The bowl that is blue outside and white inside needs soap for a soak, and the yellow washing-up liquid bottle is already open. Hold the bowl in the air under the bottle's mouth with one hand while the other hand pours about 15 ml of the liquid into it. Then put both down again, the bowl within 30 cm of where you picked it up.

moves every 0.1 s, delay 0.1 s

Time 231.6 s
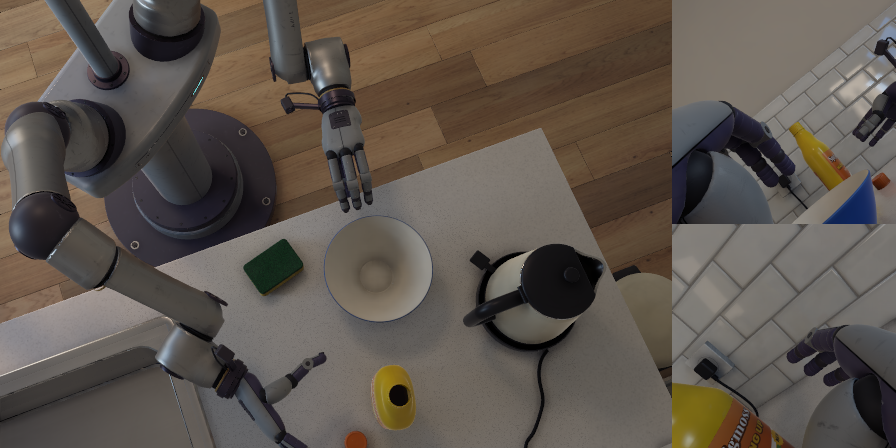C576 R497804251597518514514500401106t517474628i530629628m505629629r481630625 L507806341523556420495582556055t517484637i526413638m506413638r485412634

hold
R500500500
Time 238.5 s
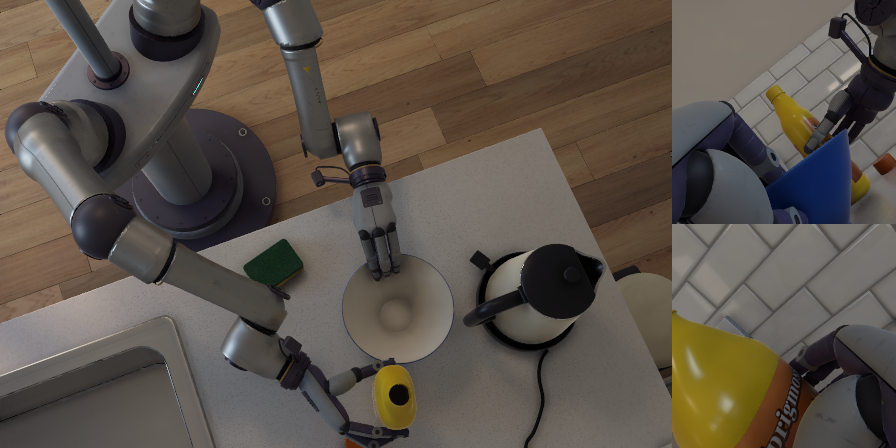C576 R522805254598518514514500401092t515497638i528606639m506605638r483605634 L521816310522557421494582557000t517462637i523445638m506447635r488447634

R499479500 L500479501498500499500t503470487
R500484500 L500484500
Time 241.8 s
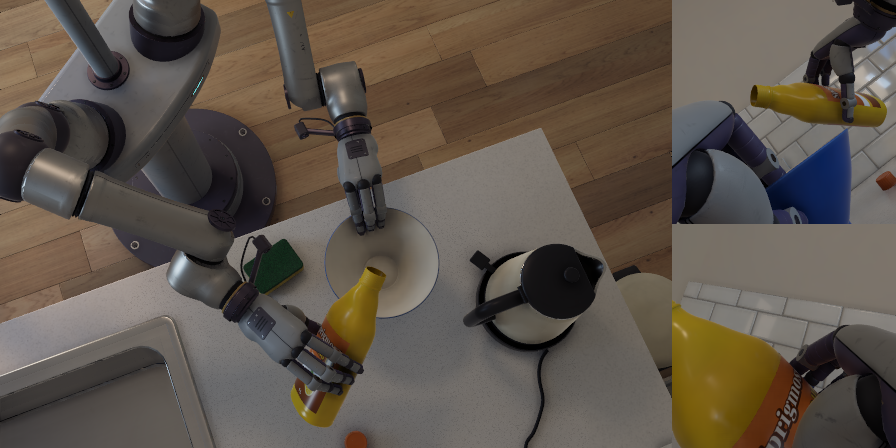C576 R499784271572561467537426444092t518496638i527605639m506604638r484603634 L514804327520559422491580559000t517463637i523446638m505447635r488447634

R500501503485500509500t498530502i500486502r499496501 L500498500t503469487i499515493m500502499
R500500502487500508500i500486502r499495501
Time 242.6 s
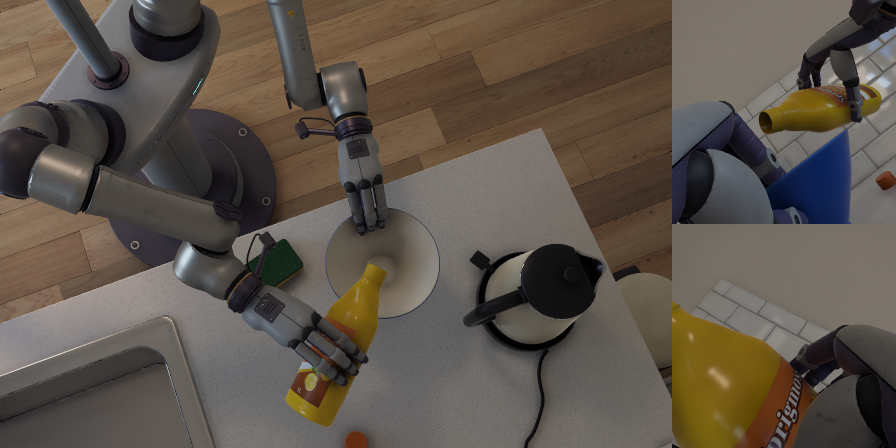C576 R500784271563561451549420464092t517496637i527605639m505604638r484603634 L514804327520560422491580559000t517463637i523446638m505447635r488447634

Ri501487502r499495500
Ri501487502r499495500
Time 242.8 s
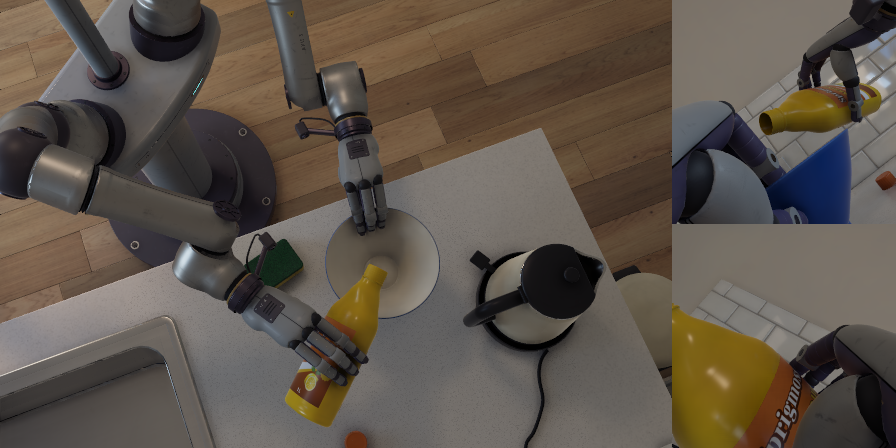C576 R500784271563561452549420464092t517496637i527605639m505604638r484603634 L514804327520560422491580559000t517463637i523446638m506447635r488447634

R500499500498499502500t498531501i501487501r499495501
R501499500495498504500t501534500i499485501m500492499r500495500
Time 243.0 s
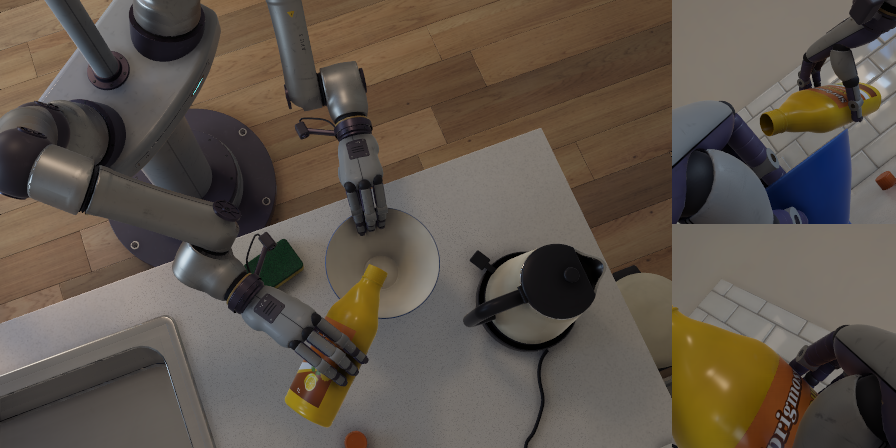C576 R500784271563561451549421465093t516495637i527605639m505604638r484603634 L514804327520560422491580559000t517463637i523446638m505447635r488447634

R501499500495499503500
R500498501497500502500
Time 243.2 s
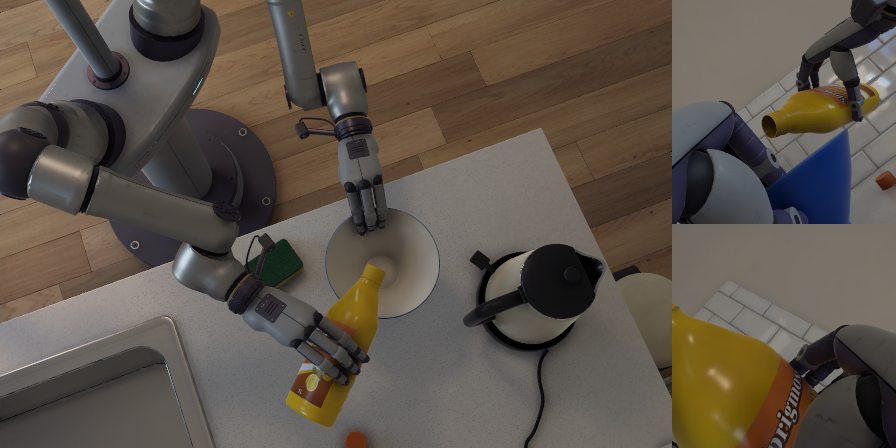C576 R500784271562561450552421469092t517496637i527605639m506604638r484603634 L514804327520560422491580559000t517463637i523446638m506447635r488447634

Rt501535500i499484501m500491499
hold
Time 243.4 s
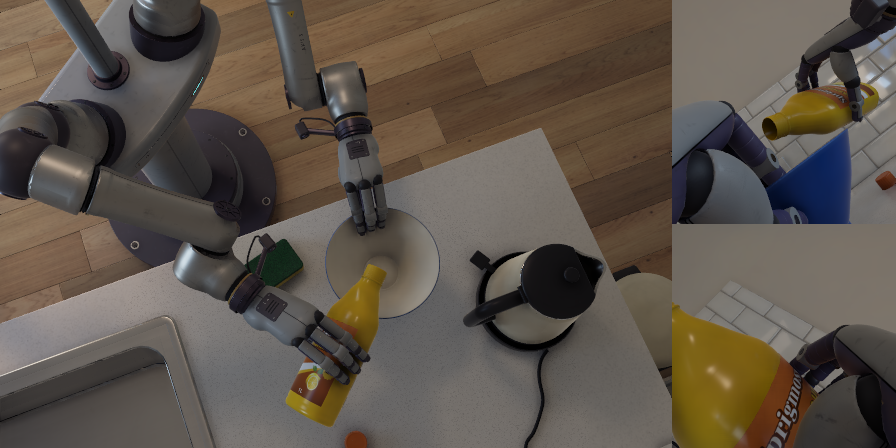C576 R500784271561560449553421470092t517496637i527604639m505604638r484603634 L514804327520560422491580559000t517463637i523446638m506447635r488447634

hold
Li499514494
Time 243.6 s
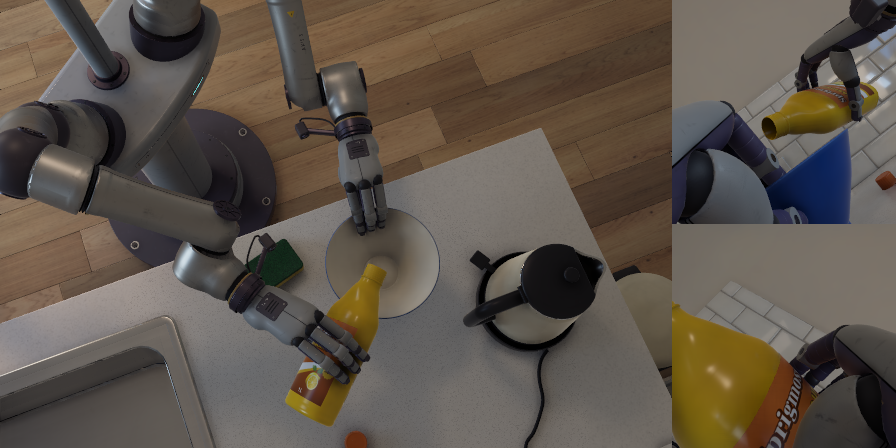C576 R500784271561560449553421470091t518496637i527604639m505603638r484603634 L514804327520560422491580559000t517463637i523446638m505447635r488447634

hold
hold
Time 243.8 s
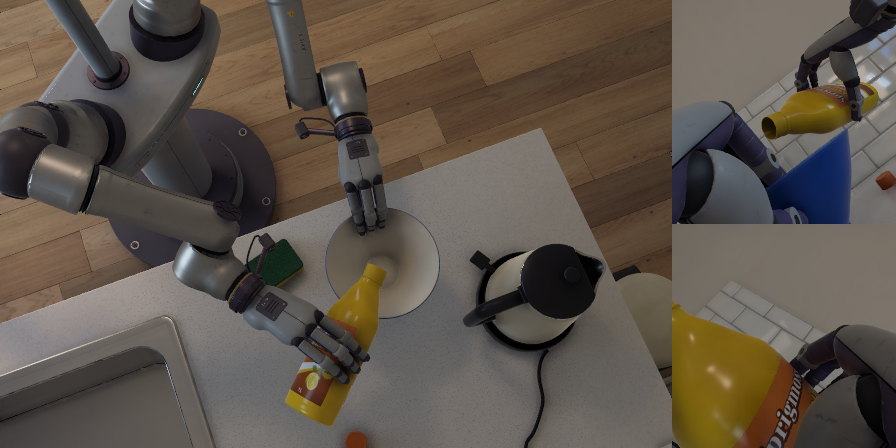C576 R500784271561560449553421470091t518496637i527604639m505603638r484603634 L514804327520560422491580559000t517463637i523446638m506447635r488447634

hold
hold
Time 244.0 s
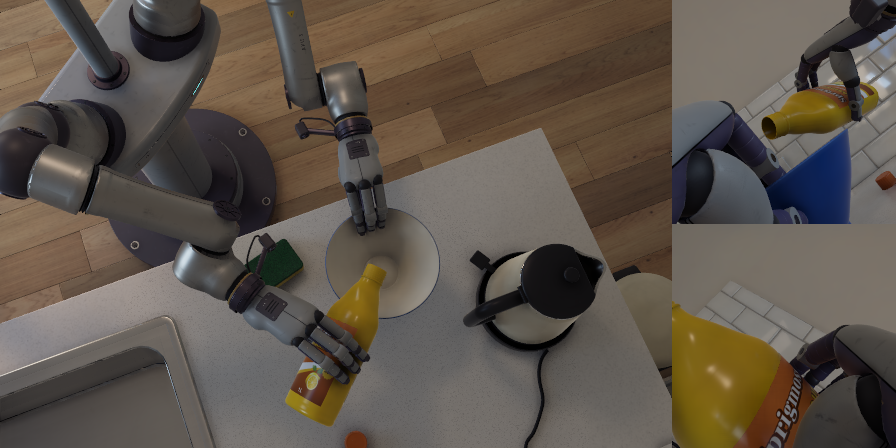C576 R500784271561560449553421470091t518496637i527604639m506603638r484603634 L514804327520560422491580559000t517463637i523446638m506447635r488447634

hold
hold
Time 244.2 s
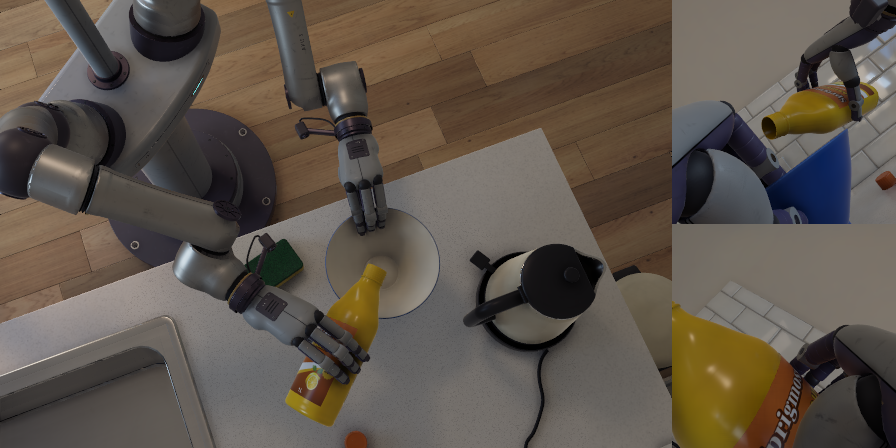C576 R500784271561560449553421470091t518496637i527604639m506603638r484603634 L514804327520560422491580559000t517463637i523446638m505447635r488447634

R500498500498500501500
R500498500497500501500
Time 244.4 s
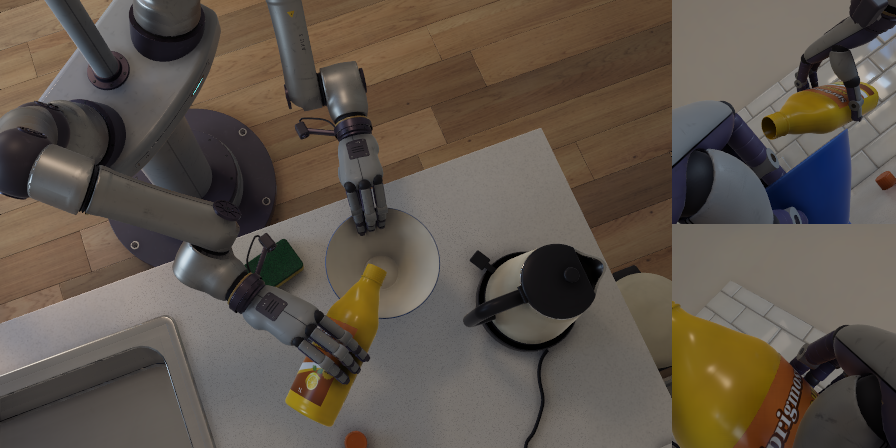C576 R500784271561560449553421470091t518496637i527604639m505603638r484603634 L514804327520560422491580559000t517463637i523446638m506447635r488447634

R500498501498500501500
hold
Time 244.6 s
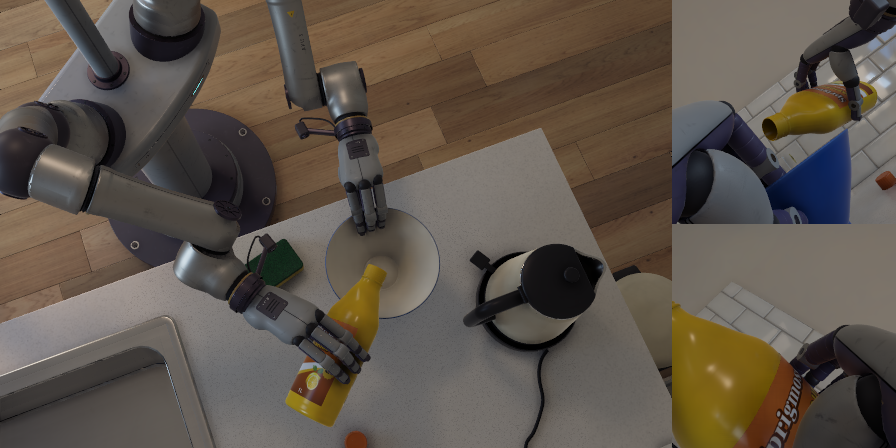C576 R500784271560560447554421472091t518496637i527604639m506603638r484603634 L514804327520560422491580559000t517463637i523446638m506447635r488447634

hold
hold
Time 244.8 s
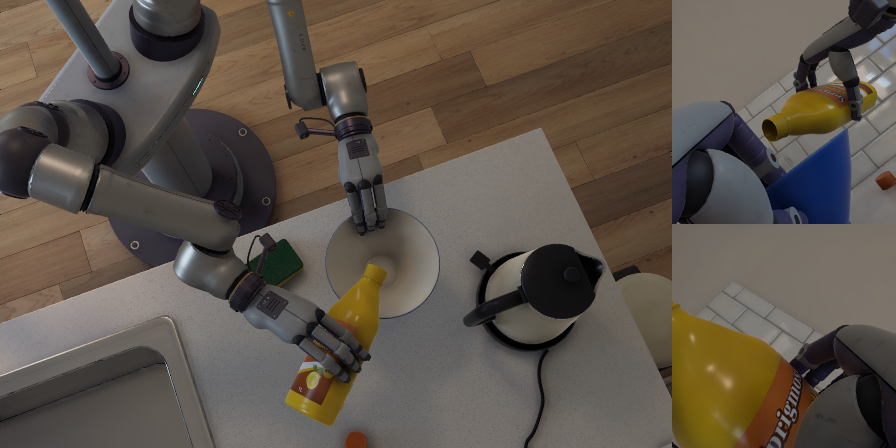C576 R500784271560560447554421472091t518496637i527604639m506603638r484603634 L514804327520560422491580559000t517463637i523446638m506447635r488447634

hold
hold
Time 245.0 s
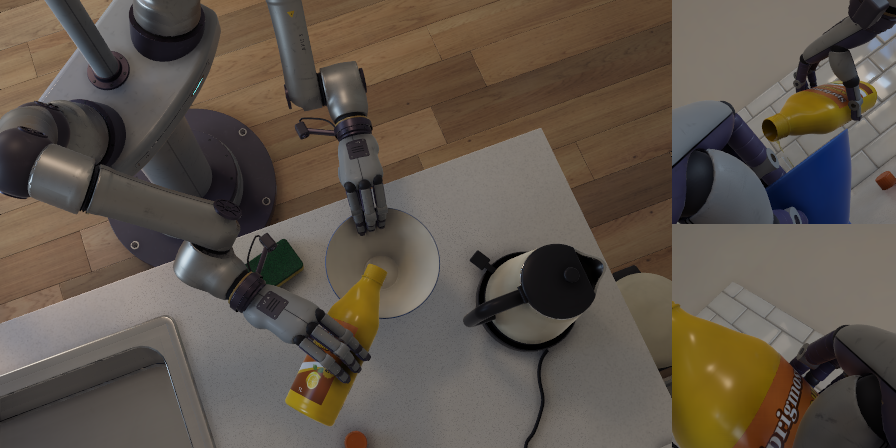C576 R500784271560560447554421472091t518496637i527604639m505603638r484603634 L514804327520560422491580559000t517463637i523446638m505447635r488447634

hold
hold
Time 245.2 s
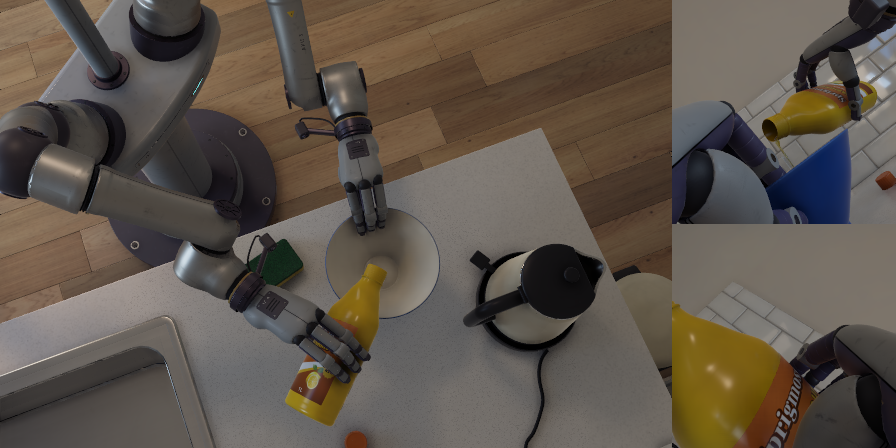C576 R500784271560560447554421472091t518496637i527604639m506603638r484603634 L514804327520560422491580559000t517463637i523446638m505447635r488447634

hold
hold
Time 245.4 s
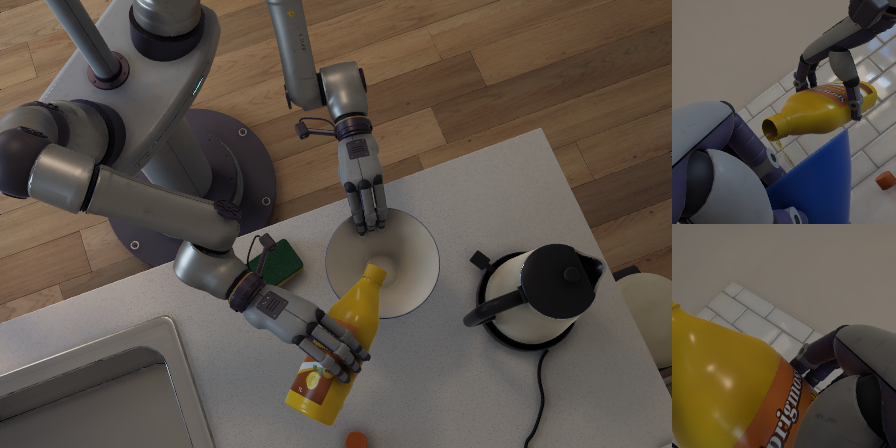C576 R500784271560560447554421472091t518496637i527604639m505603638r484603634 L514804327520560422491580559000t517463637i523446638m505447635r488447634

hold
hold
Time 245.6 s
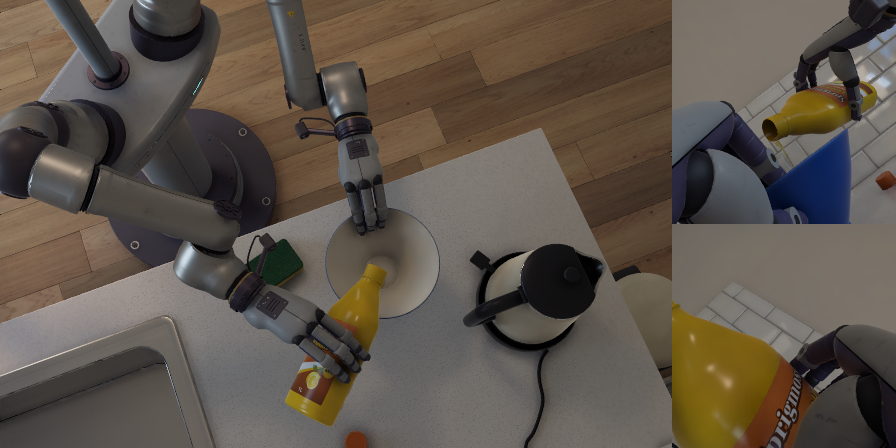C576 R500784271560560447554421472091t518496637i527604639m505603638r484603634 L514804327520560422491580559000t517463637i523446638m505447635r488447634

hold
hold
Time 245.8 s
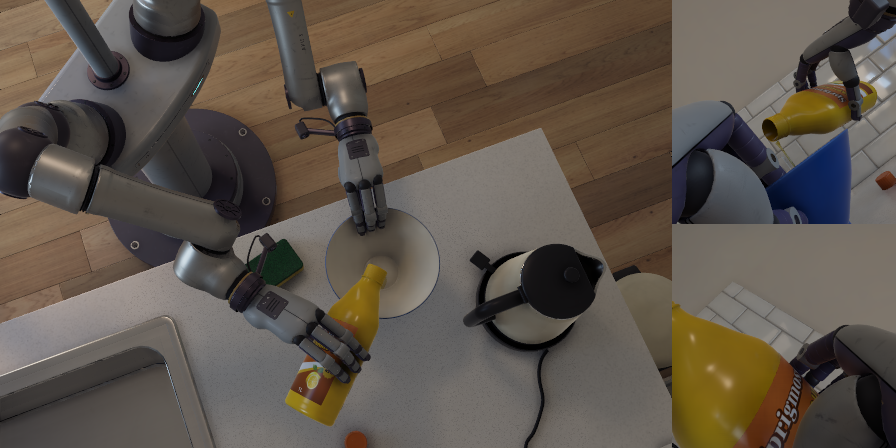C576 R500784271560560447554421472091t518496637i527604639m506603638r484603634 L514804327520560422491580559000t517463637i523446638m505447635r488447634

hold
hold
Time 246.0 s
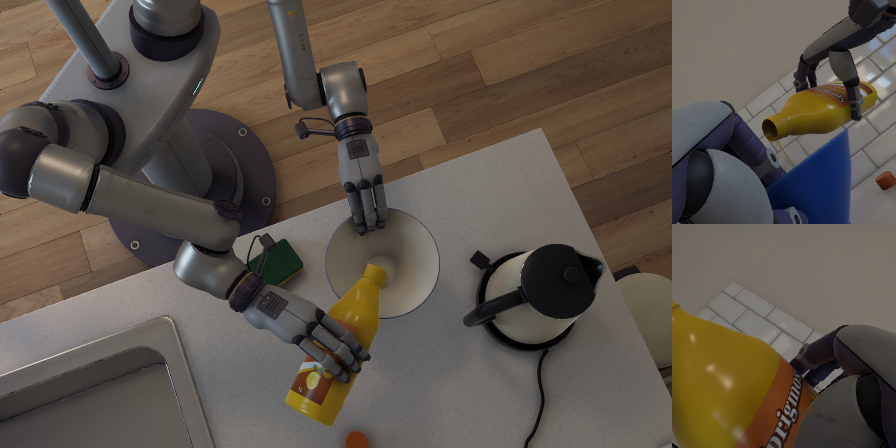C576 R500784271560560447554421472091t518496637i527604639m506603638r484603634 L514804327520560422491580559000t517463637i523446638m505447635r488447634

Lt502468486i499513494m500503498
hold
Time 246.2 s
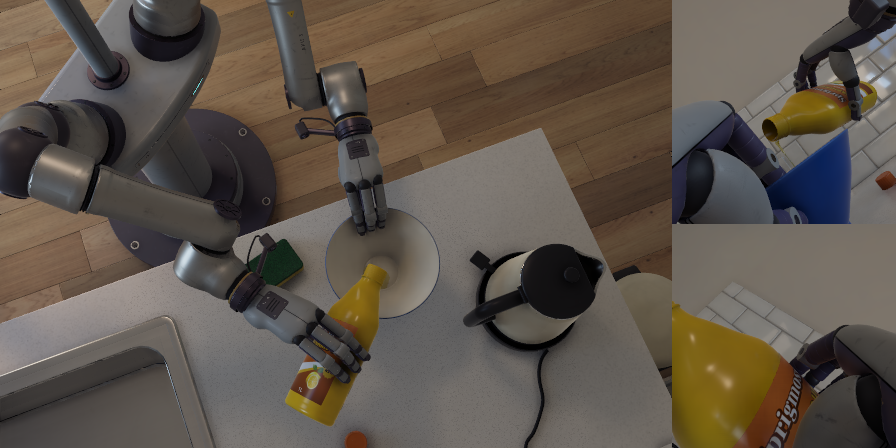C576 R500784271560560447554421472091t518496637i527604639m506603638r484603634 L514804327520560422491580559000t517462636i523445638m506447635r488447634

hold
hold
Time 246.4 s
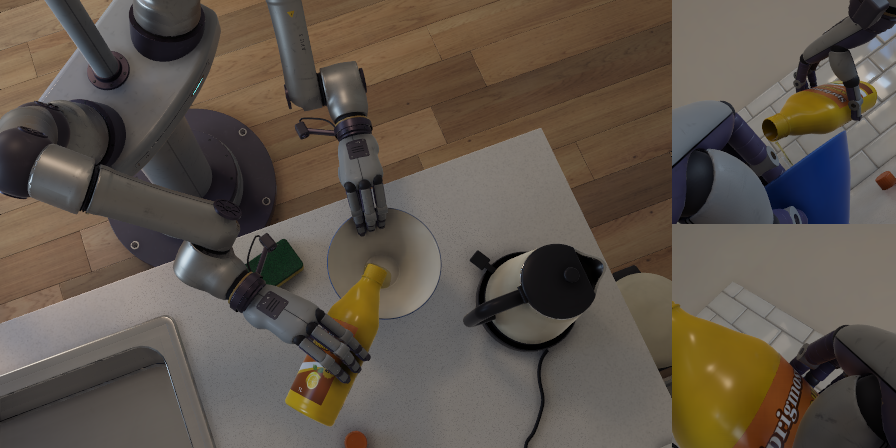C576 R500784271560560447554421472091t518496637i527604639m506603638r484603634 L514804327520560422491580559000t517462636i523444638m505447635r488447634

hold
hold
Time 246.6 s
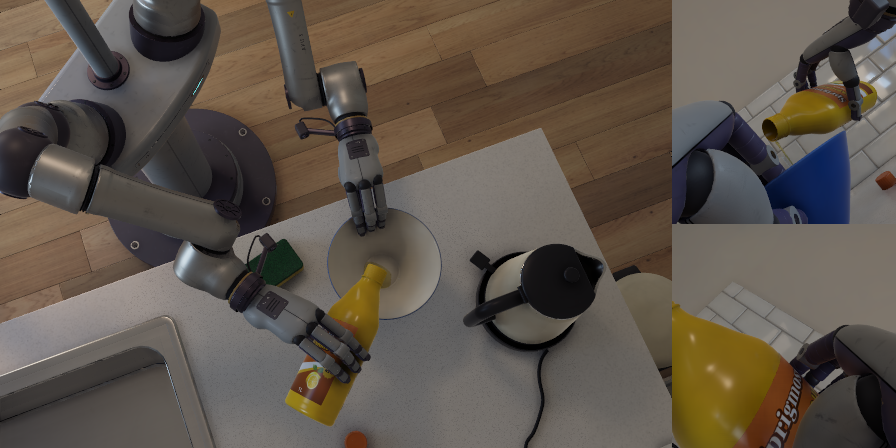C576 R500784271560560447554421472091t518496637i527604639m506603638r484603634 L514804327520560422491580559000t517462636i523444638m505446635r488447634

hold
R499498500499500500500
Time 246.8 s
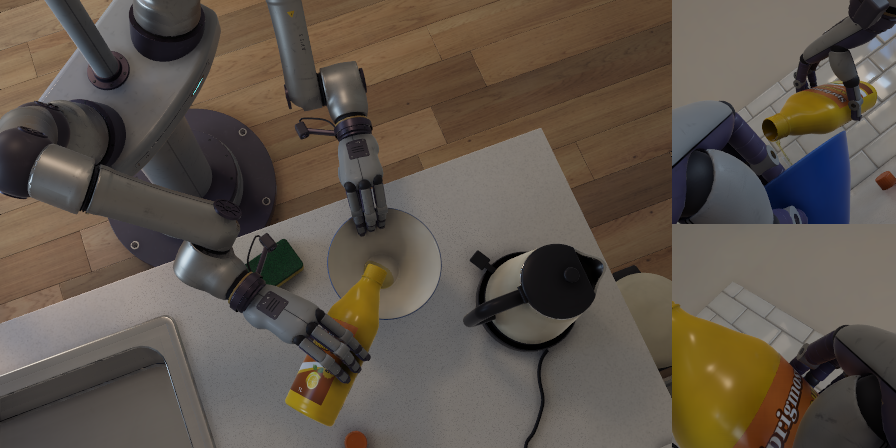C576 R500784271560560447554421472091t518496637i527604639m505603638r484603634 L514804327520560422491580559000t517462636i523444638m506446635r488447634

hold
hold
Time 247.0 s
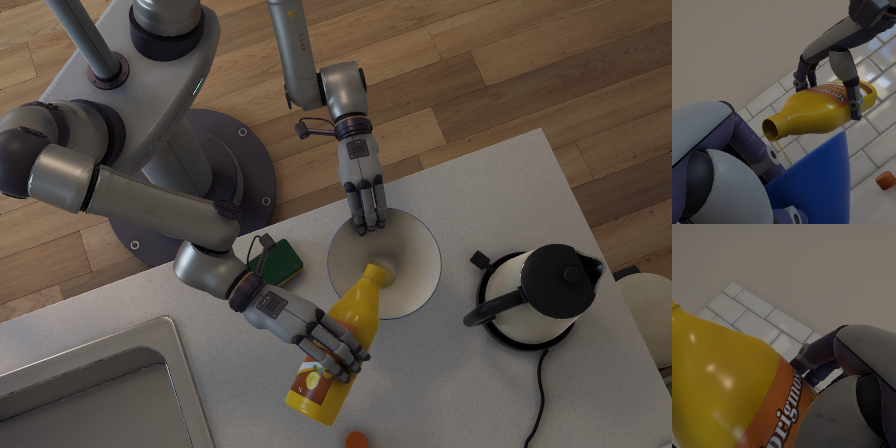C576 R500784271560559447554420472091t518496637i527604639m506603638r484603634 L514804327520560422491580559000t517462636i523444638m506446635r488447634

R500499501
hold
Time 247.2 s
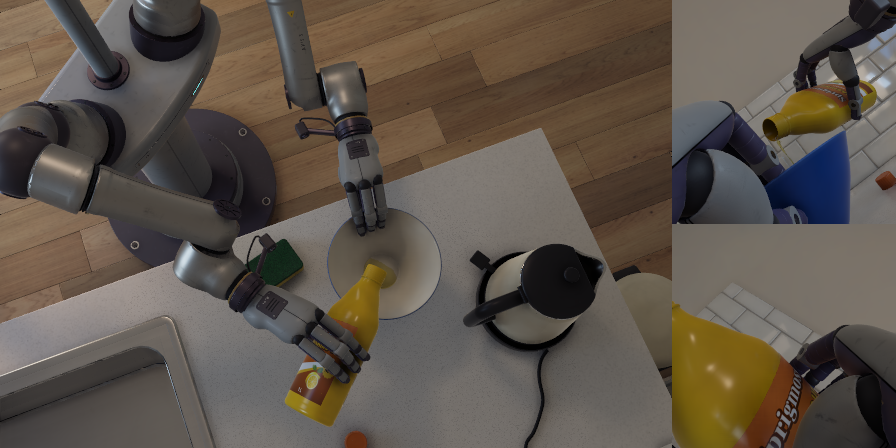C576 R500784271560559447554420472091t518496637i527604639m505603638r484603634 L514804327520560422491580559000t517462636i523444638m506446635r488447634

hold
hold
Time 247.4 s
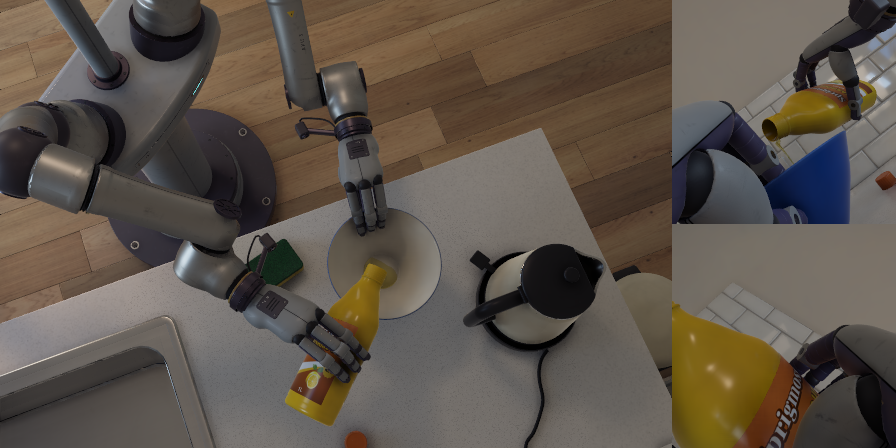C576 R500784271560559447554420472091t518496637i527604639m505603638r484603634 L514804327520560422491580559000t517462636i523444638m505446635r488447634

hold
hold
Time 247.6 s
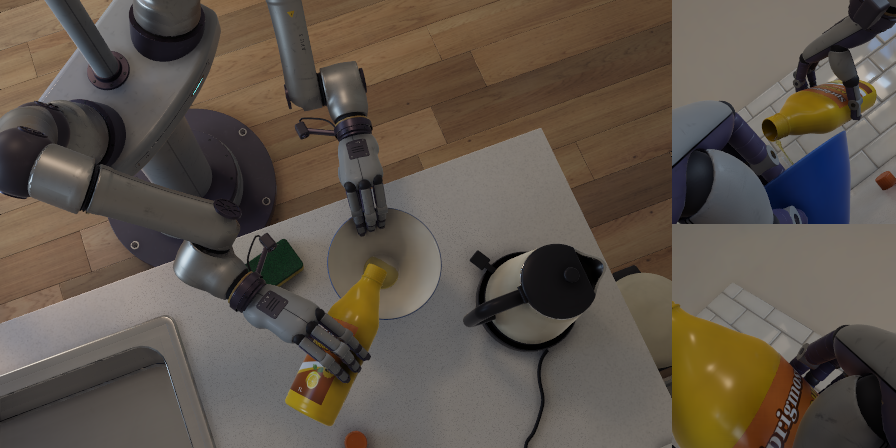C576 R500784271560559447554420472091t518496637i527604639m506603638r484603634 L514804327520560422491580559000t517462636i523444638m506446635r488447634

hold
hold
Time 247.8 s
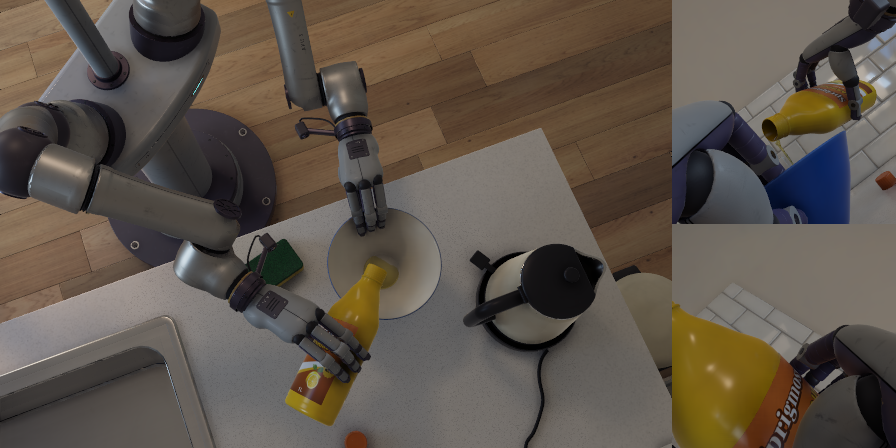C576 R500784271560559447554420472091t518496637i527604639m506603638r484603634 L514804327520560422491580559000t517462636i523444638m506446635r488447634

hold
R499501499503500499500
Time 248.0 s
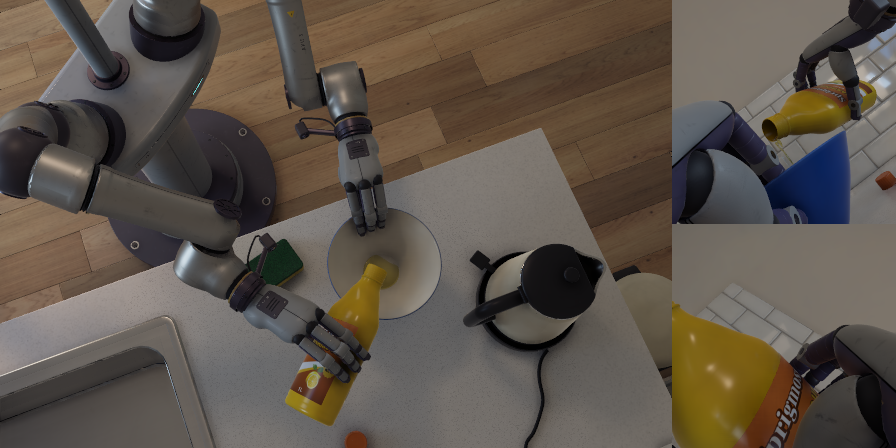C576 R500784271560559447554420472091t518496637i527604639m505603638r484603634 L514804327520560422491580559000t517462636i523444638m505446635r488447634

R498502498507500497500
R498502497508500497500
